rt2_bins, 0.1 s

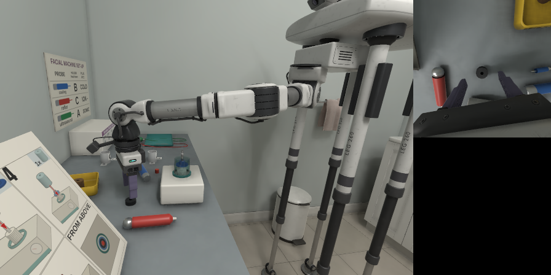R 881 142 53, -1 -1 -100, 34 -94 0, 70. Base. Camera 791 715 367, -22 -94 -26, -98 21 5

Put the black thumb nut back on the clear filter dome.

0 128 128 121 128 128 128 142 128 128 128
